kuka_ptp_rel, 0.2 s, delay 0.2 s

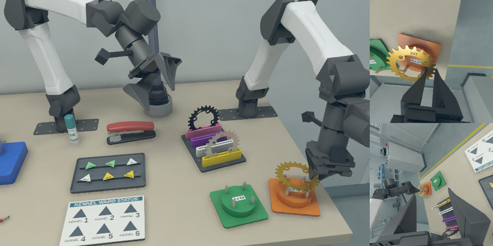R joints 61 -12 112 30 111 -107, 336 -4 1049, 66 45 -60, -10 -74 -66, 75. L joints -9 25 86 59 83 -20, 442 352 868, 20 -9 -98, 21 98 -5, 18. Camera 961 -15 1408, -82 9 -57, 12 99 -1

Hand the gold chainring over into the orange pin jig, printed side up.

R: GRIP(74.8)
L: PTP_REL {A1 1.00, A2 1.28, A3 -1.58, A4 0.66, A5 1.87, A6 2.33}
L: GRIP(13.2)
